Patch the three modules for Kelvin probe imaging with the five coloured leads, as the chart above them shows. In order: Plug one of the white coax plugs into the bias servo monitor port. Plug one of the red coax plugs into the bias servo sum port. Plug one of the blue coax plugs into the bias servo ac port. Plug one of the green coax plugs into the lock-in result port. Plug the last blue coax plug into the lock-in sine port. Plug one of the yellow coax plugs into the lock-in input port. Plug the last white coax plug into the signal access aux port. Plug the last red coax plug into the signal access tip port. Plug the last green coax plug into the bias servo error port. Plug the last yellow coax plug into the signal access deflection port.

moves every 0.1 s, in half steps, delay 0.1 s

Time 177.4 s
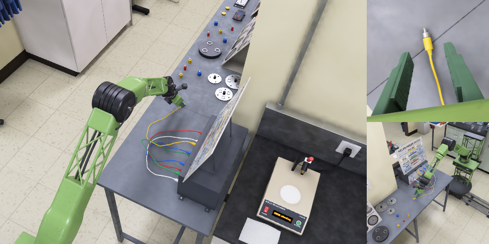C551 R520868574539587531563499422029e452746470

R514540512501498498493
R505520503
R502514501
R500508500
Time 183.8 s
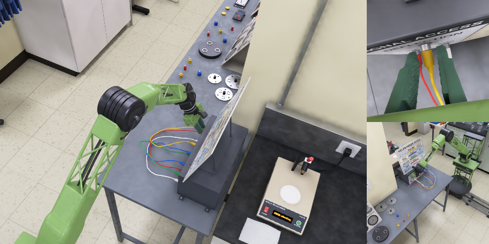C551 R545847512546586478457500410025e461728448

R474474509500498500500
R455454515500496500500
R438442516500492500500
R423436510500490500500
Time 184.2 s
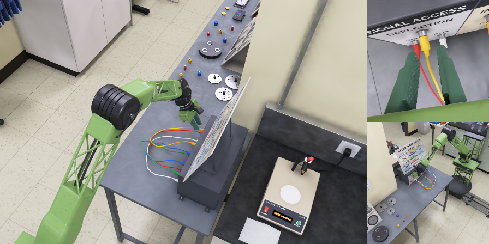C551 R536839515547586480460500408025e453722446

R411430499500490500500
R405432490499490502540
R403438479501490503540
R405444476501490503540
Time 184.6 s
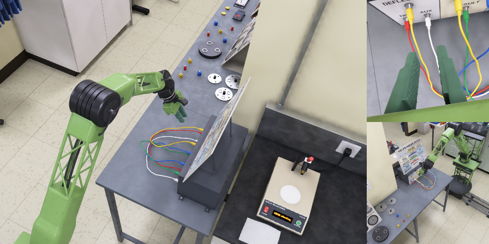C551 R518826514548586483467500406028e442712440

R410448479499492502540
R427456489499494502540
R447464500499496502540
R471478504499498502529
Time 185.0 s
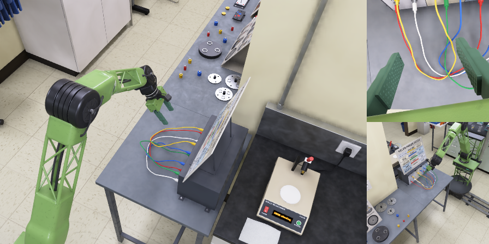C551 R500814510548586486473500404089e427700429

R487492505
hold
hold
hold
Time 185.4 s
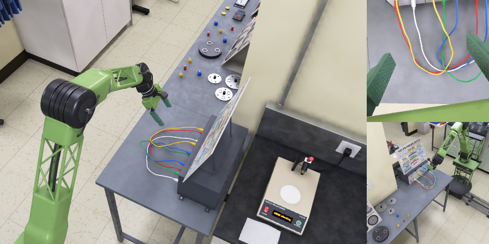C551 R498813510548587486473500404104e426700428

hold
hold
hold
hold
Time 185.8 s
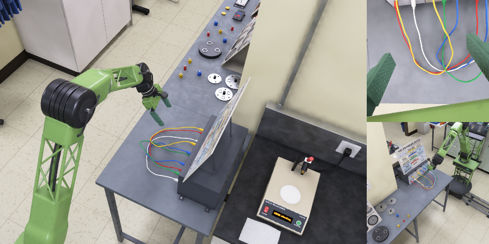C551 R498813510548587486473500404104e426700428

hold
hold
hold
hold
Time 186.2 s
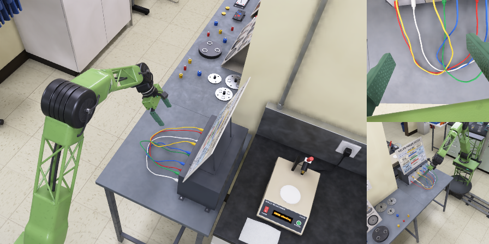C551 R498813510548587486473500404104e426700428

done
